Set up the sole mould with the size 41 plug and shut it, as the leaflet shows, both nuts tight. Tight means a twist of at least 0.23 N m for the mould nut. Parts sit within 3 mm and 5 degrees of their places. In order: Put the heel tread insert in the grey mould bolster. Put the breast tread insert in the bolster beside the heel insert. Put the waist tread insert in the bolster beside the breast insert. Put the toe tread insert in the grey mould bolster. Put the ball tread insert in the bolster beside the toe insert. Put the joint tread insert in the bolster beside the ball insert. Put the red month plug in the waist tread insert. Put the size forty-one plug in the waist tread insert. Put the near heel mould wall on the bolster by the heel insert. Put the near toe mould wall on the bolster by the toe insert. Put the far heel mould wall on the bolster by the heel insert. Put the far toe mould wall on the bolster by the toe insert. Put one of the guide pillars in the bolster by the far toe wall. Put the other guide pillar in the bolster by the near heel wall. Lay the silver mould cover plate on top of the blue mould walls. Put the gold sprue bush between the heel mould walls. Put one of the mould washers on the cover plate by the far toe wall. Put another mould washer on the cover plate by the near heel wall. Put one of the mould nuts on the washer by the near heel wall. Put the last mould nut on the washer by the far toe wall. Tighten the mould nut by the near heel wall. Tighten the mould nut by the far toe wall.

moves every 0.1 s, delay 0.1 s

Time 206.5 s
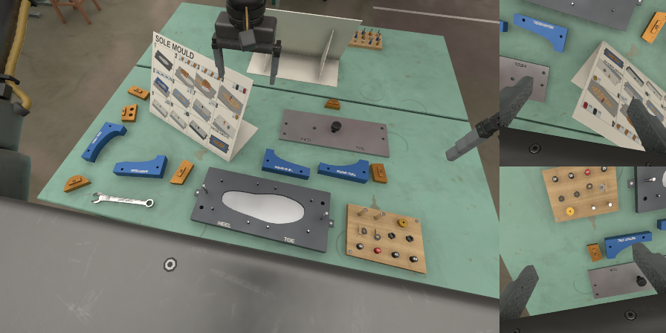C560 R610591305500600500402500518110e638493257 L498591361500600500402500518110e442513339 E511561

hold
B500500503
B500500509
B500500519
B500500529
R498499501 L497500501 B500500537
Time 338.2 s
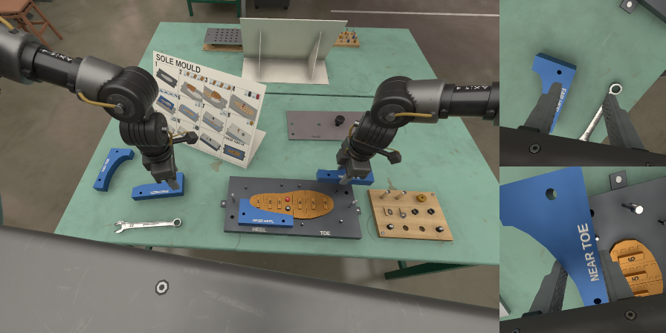C558 R568653333500600501495501400038e616553311 L446645328500600500526500403048e394544332 E509559

R461494457e481502511
R464502460e475506513
R472509467
R483514479
R491515489
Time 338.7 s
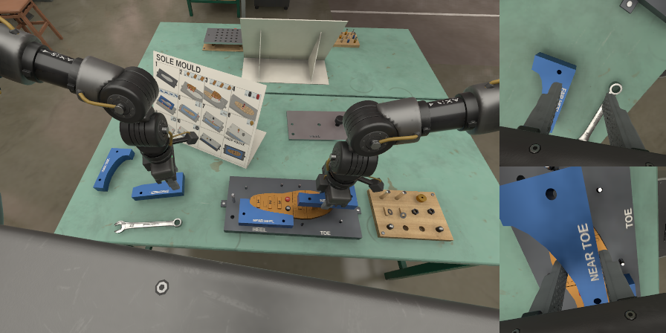C558 R553655315500600500495500400038e607557315 L447645328500600500526500403048e395544332 E509559

R497510497
hold
hold
hold
R500498493500499499500
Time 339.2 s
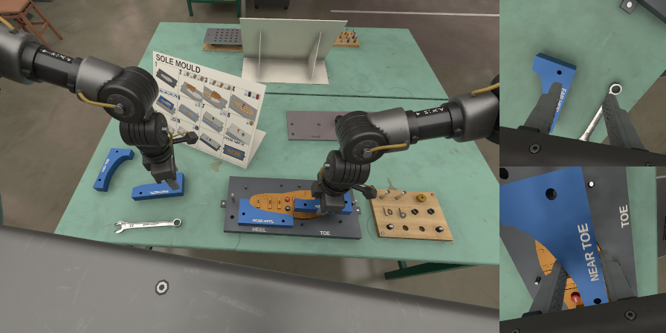C558 R552658315499600500495500400038e606560315 L446645328500600500526500403048e394544332 E509559

R501499486
R501501478
R501503475
R500507481
R499511491
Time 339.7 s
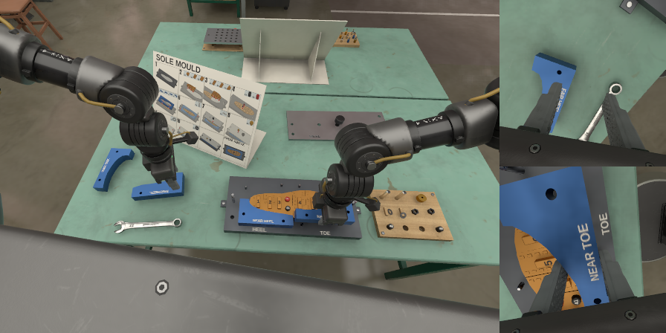C558 R553660306500600500496500400038e606563315 L446645328500600500526500403048e394544332 E509559

R498513499
R498511501
R499508502
R500505500
hold
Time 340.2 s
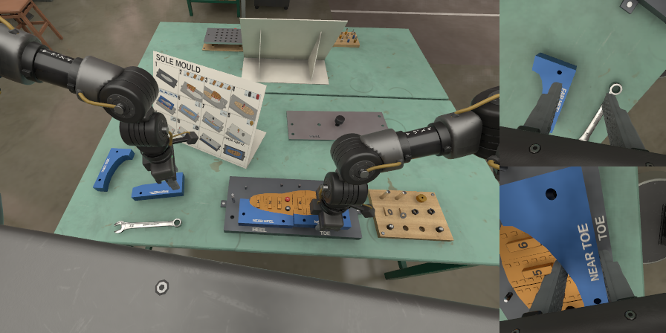C558 R552666305500600500496500400038e605568314 L446645328500600500526500403048e394544332 E509559

R500500500
hold
hold
hold
R500502500
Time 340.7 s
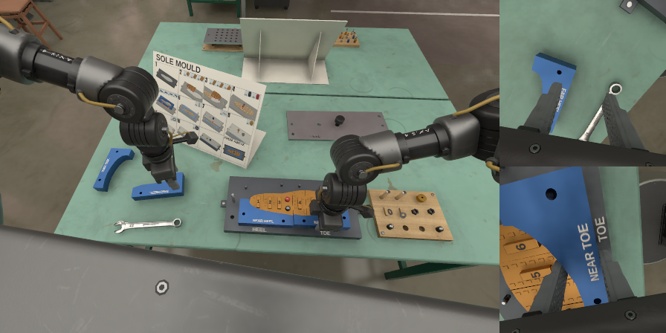C558 R552667305500600500496500400038e605569314 L446645328500600500526500403048e394544332 E509559

R500506500
R500506500
R501504500500500500510
R500500500500500500507
hold
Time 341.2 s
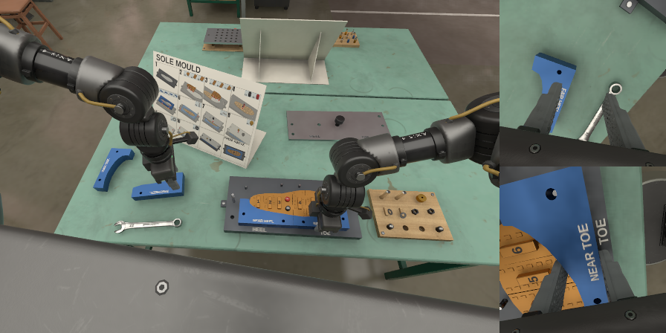C558 R552669306500600500496500400040e606571314 L446645328500600500526500403048e394545332 E509559

hold
hold
R501500500
hold
hold
hold
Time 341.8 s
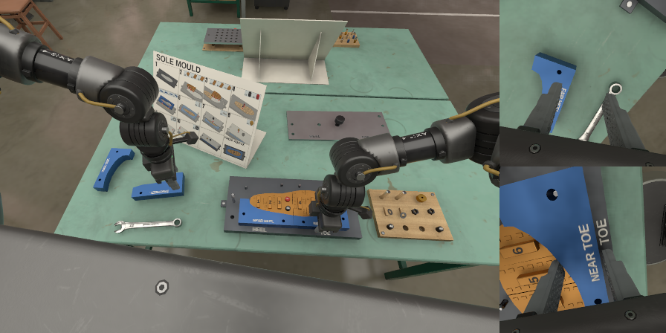C558 R552669306500600500496500400045e606571314 L446645328500600500526500403048e394545332 E509559

R500494500e498491503 L493505502500501500522
R500486500e498486504 L485512504500502500500
R500474500 L472522506500504500500
R503467500 L461529508500506500500
R515469501 L456533510501507500500
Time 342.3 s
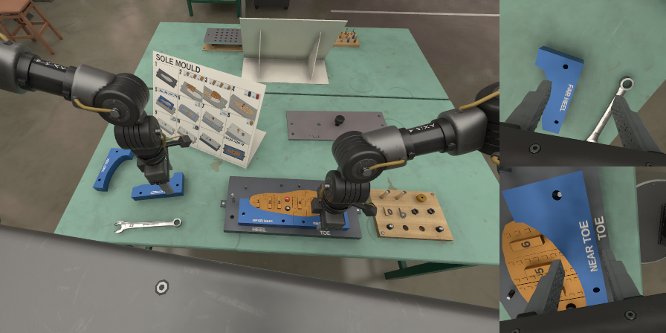C558 R553660306500600500496500400045e606563315 L437653330500600500521500402070e386550327 E509559

R528475502 L456533510501507500500e467525474
R540479503 L466526508501506500500e474520478
R546480504 L478517505
R547481503 L490508503500502500500
R543483503
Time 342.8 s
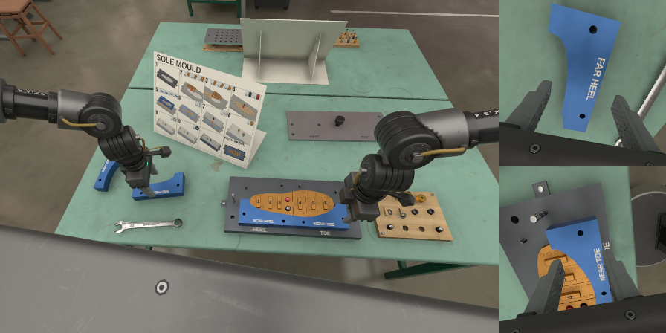C558 R572649308500600500496500400045e625552304 L421665333500600500513500401070e375558318 E509559

R532487502500500499500
R520492502
R509496501
R503498501
hold
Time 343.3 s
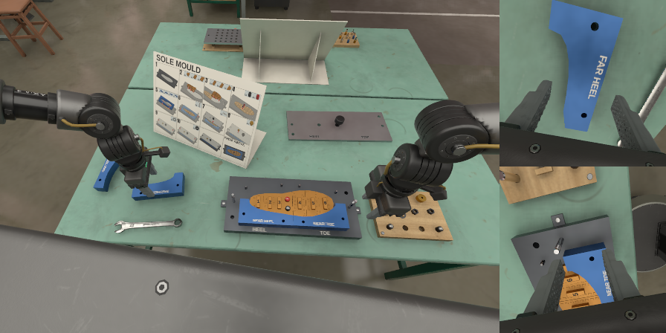C558 R581645308500600500496500400045e634548297 L421665333500600500512500401070e375558318 E509559

hold
hold
hold
L503505500
L506512500
L508520500
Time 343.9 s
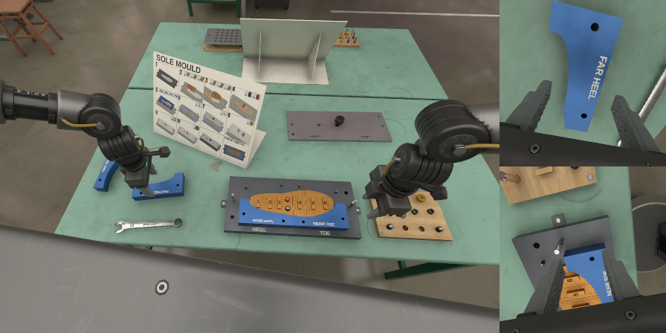C558 R581645308501600500496500400045e634548297 L422665333500600500512500401070e375558319 E509559

L508525500
L505522500
L502515500
L500507500
hold
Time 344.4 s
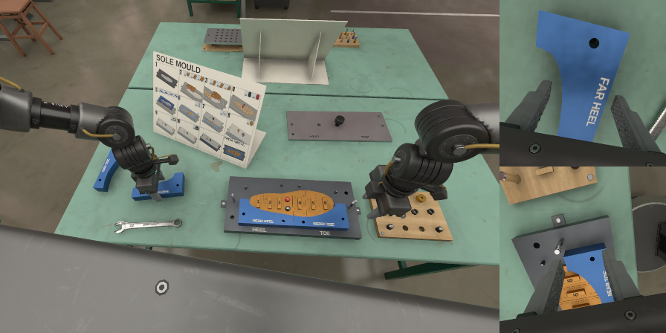C558 R581645308501600500496500400045e633548297 L425675333500600500512500401070e380565321 E509559

hold
L500500500501500500460
L500500500501500500460
L499500499500500500460
L499499499500500500460
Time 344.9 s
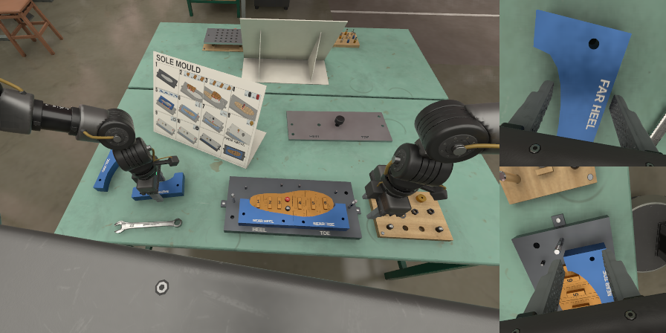C558 R581645308501600500496500400045e633548297 L425676333500600501512501401059e380566321 E509559

L500499500500500500460
L500499500500500500490
L500499500500500500490
L500499500500500500490
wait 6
L501499500
hold
hold
L501490500
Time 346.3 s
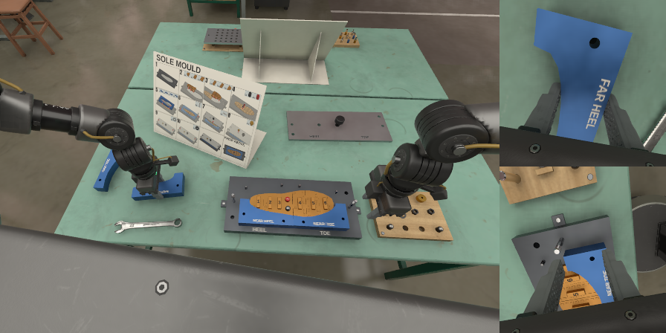C558 R581645308501600500496500400045e634548297 L425676333500600500512500401048e380566321 E509559

L501481500500499500500
L504472500500497500500
L508467498500492500500
L520471497500482500500e510487509
Re500497500 L531478497500471500500e520491516
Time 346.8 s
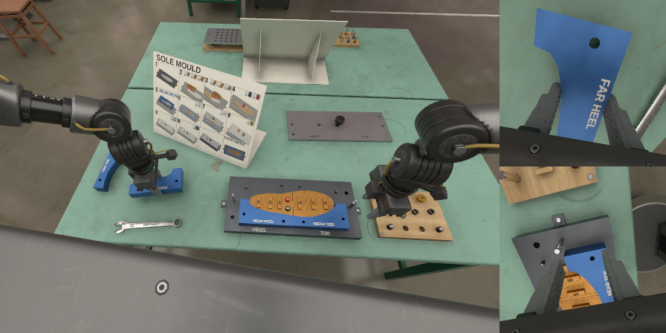C558 R581645308501600500496500400045e634548297 L426667333500600500517500402048e379561321 E509559

L539485496500464500500e529496521
L541487496500462500500
L541488496500461500500
L541488495500460500500
L541488495500460500500
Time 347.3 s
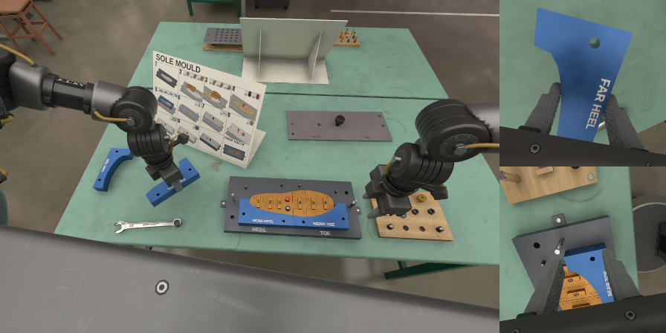C558 R581645308501600500496500400045e633547297 L445658331500600500574500433048e395559332 E509559

L541488495500461500500
L542488495501461500500e539499515
L542489495501460500500e540497514
L541490495500460500500e542496512
L541491495500461499500e543489511
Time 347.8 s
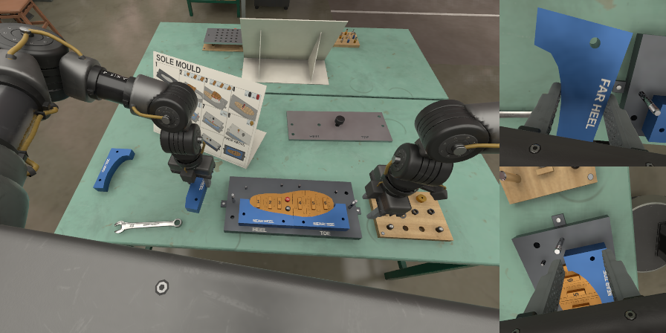C558 R581645308501600500496500400045e633548297 L466654329499600500600501496048e415559339 E509559

L541492495500461500500e545490509
L540494495500461500500e542495506
L541495496500461500500
L540497495500461500500e541498502
L541497495500460500500e545495500
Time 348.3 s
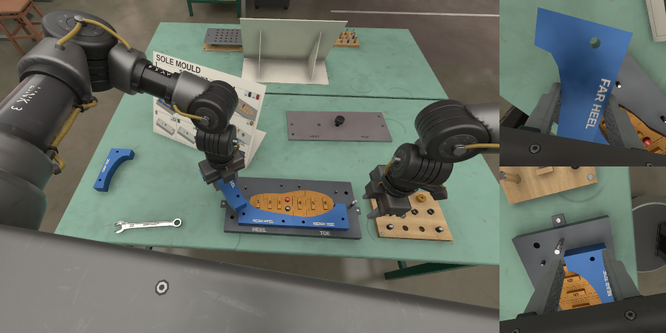C558 R581645308501600500496500400045e633548297 L487652328500600499580500560048e436557342 E509559

L541497496501460500500e543498498
L541498495500461500500e538505496
L539500495500462500500e537502495
L534504496500467499500e535500494
L526507498501474500500e528502494
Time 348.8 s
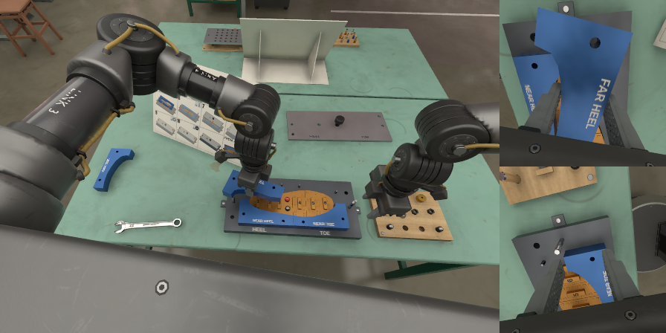C558 R581645308501600500496500400045e633547297 L507652326500600499524501597048e456558341 E509559

L515512498500484500500e517509495
L505514499e507511497
L500509499e500508499
L499502499e499502500
Le501498500
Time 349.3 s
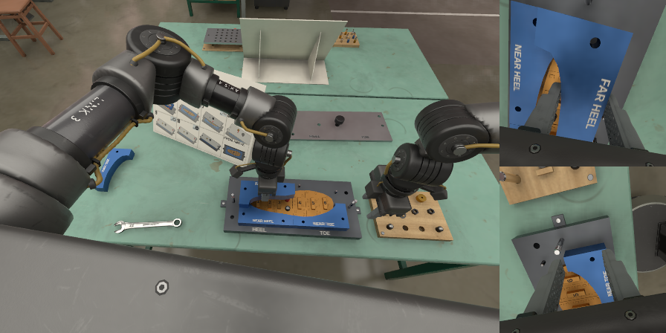C558 R581645308500600500496500400045e633547297 L512659325500600500504500600048e460562339 E509559

hold
hold
L500498500
L500498501
L500498506500499500500
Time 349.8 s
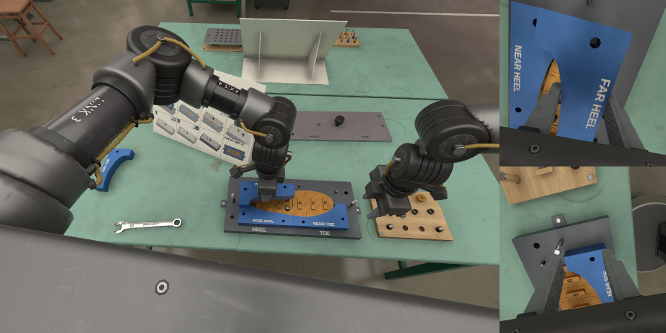C558 R581645308500600500496500400045e633548297 L512659325500600500505500600048e460562339 E509559

L500499513
L499500522500499500500
L499502525500499500500
L499506519
L500511509
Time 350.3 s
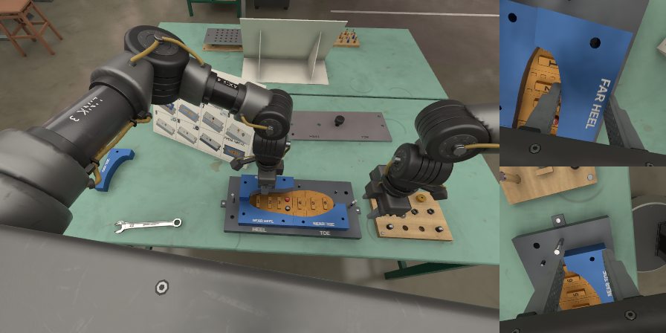C558 R581645308500600500496500400045e633548297 L512660333500600499503501600048e459562340 E509559

L501512500
L501510497
L501507498
L500506499
hold
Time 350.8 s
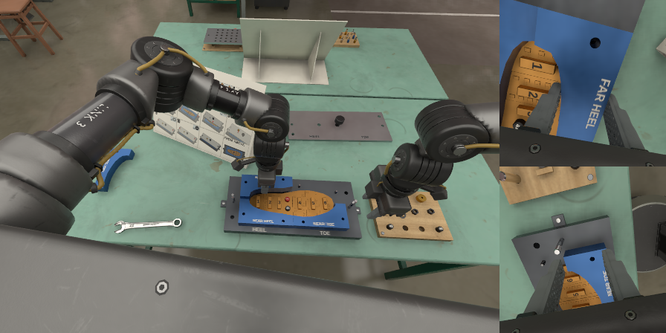C558 R581645308500600500496500400045e633548297 L512666335500600500503500600048e460566339 E509559

hold
hold
L500502499
L500506499
L500506499
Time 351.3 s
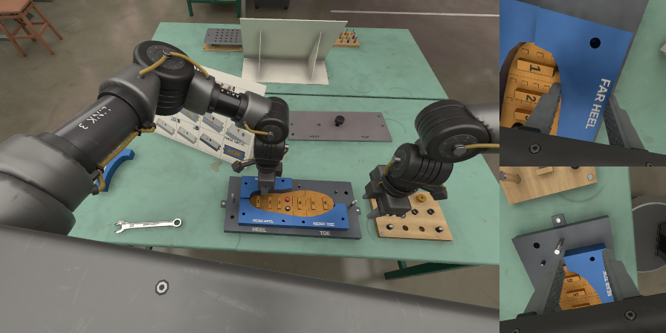C558 R581645308500600500496500400045e633548297 L512669335500600500503500600048e460568338 E509559

L500503500500500500510
L500500499500500500507
hold
hold
hold
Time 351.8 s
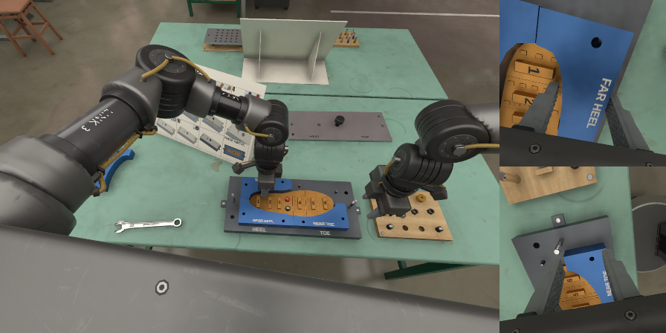C558 R581645308500600500496500400045e633548298 L513669335500600500503500600055e460569338 E509559

hold
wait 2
L499501500
L499501500
hold
hold
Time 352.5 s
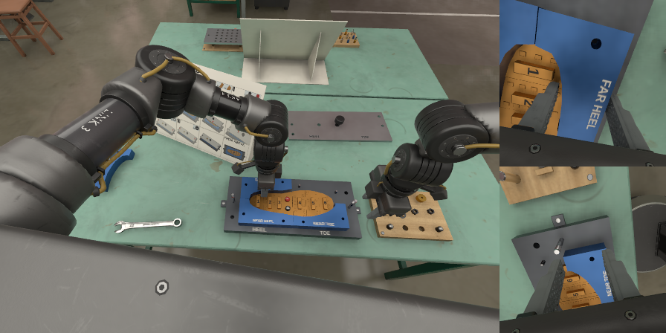C558 R581645308500600500496500400045e633548298 L512670335500600500503500600055e460569338 E509559

L500492500e500491502
L500483500
L498472500500499500500
L494468500500498500500
L481475503500494500500
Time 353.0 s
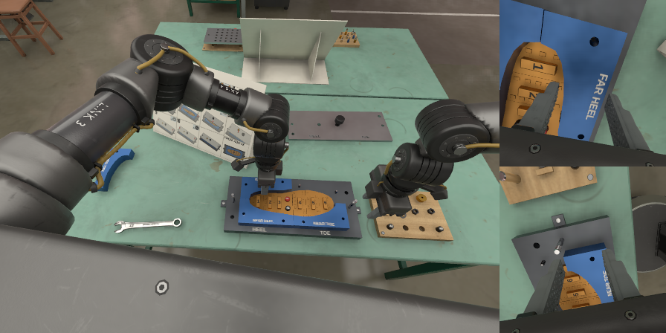C558 R581645308500600500496500400045e633547297 L512662335500600500502500600055e458562340 E509559

L466488505500489500500
L452497507500485500500e454496507
L445500508500483500500e446496505
L443501509500482500500
L443502509500482500500
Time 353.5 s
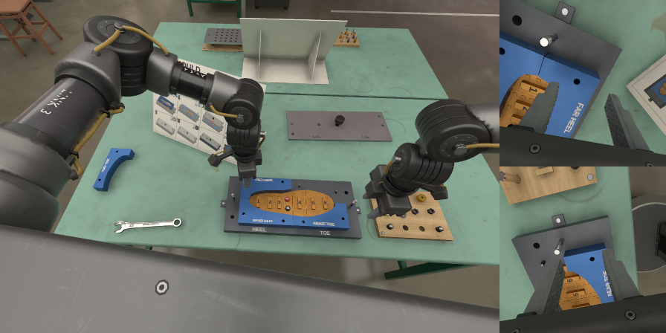C558 R581645308500600500496500400045e633547297 L492657338500600500480500598055e435559342 E509559

L443502508499482500500
L442501508499481500500
L442501509500481500500e445497488
L442501509500482500500e449494486
L442501509500482500500
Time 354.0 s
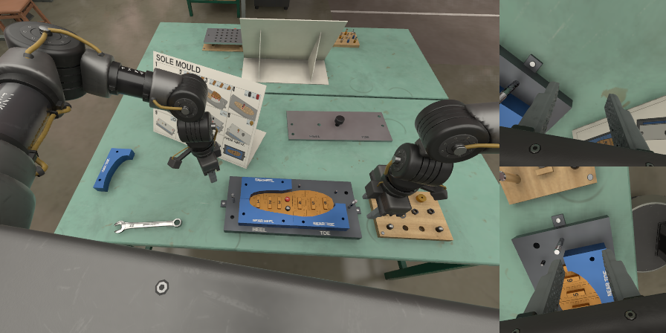C558 R581645308500600500496500400045e633548297 L466658341500600500452500588055e412560339 E509559

L443501508500482500500
L443501509500482500500
L442502509500481501500
L442502508500481501500
L443503508500482500500e463496474
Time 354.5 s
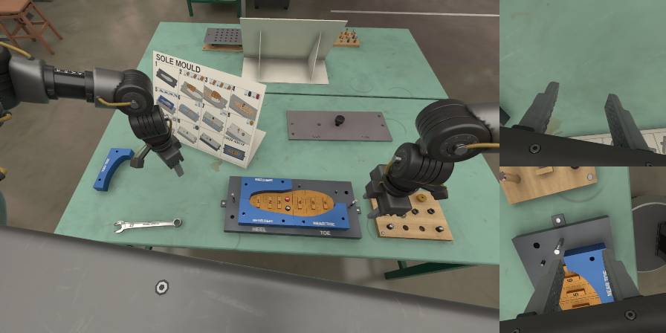C558 R581645308500600500496500400045e633547297 L436658345500600500427500568055e387558328 E509559

L444504508500482500500e468497475
L443505509500482500500e471499475
L442506508500481500500e474501476
L442506509500481500500e476500476
L443506509500482500500e481500480
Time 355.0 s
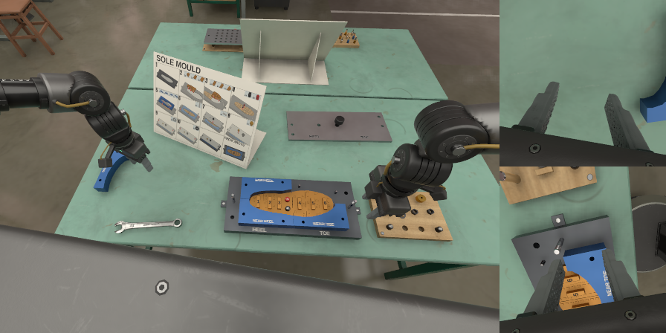C558 R581645308500600500496500400045e633548298 L405662350501600500408501539055e369558312 E509559

L444505509500482501500e485499482
L445505508501482501500e488501486
L448505507501483501500
L459504506500487500500
L473502504500492500500
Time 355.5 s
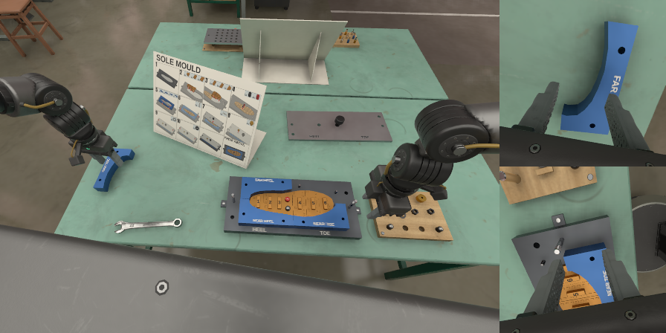C558 R581645308500600500496500400045e633548298 L380664353500600500401500511055e364558306 E509559

L487501502
hold
hold
hold
L500500500500499500500
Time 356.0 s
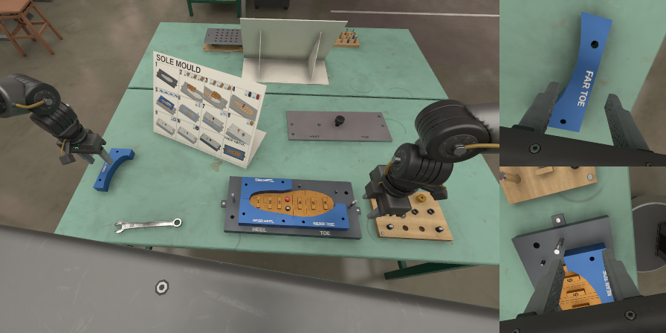C558 R581645308501600500496500400045e633548298 L372665354500600500400500504055e363559305 E509559

hold
hold
L501506497
L501512494
L500521493500501500500
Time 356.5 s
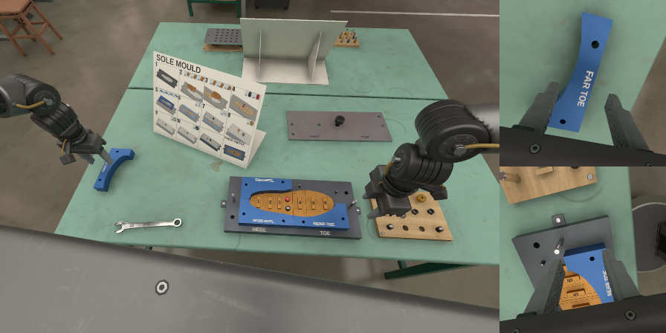C558 R581645308501600500496500400045e633548297 L373665354500600500400500503055e363559305 E509559

L500525494
L500523495
L500515498
L500507500
hold
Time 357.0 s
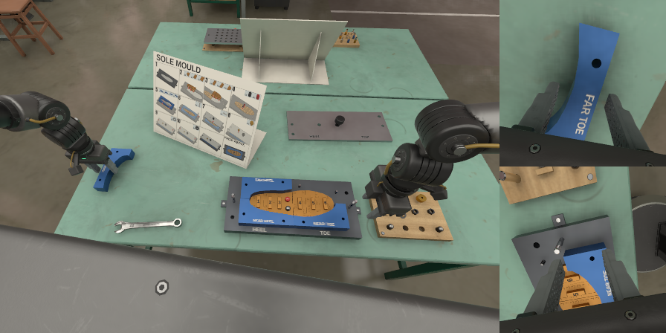C558 R581645308501600500496500400045e633548297 L373676351500600500400500504055e365565306 E509559

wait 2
L500499500500500500460
L500500500500500500460
L500500500500500500460
hold
L501499500500500500461
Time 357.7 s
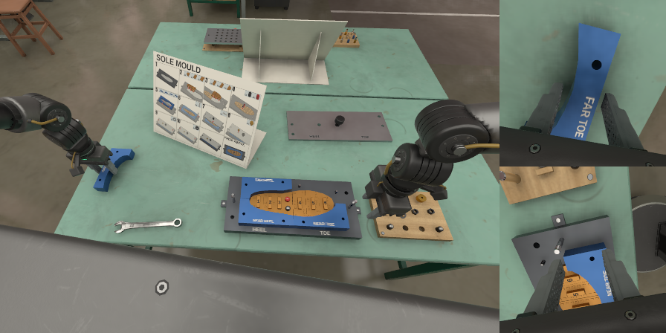C558 R581645308501600500496500400045e633548297 L373676351500600500400500504039e365565306 E509559

hold
hold
hold
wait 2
L500492500
L500482500
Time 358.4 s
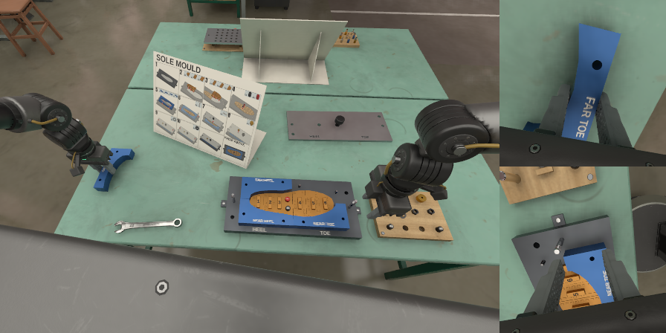C558 R581645308501600500496500400045e633548297 L373676351500600500400500504030e365565306 E509559

L500466501
L501455499e488475490
L501457499
L501470499
L500485500
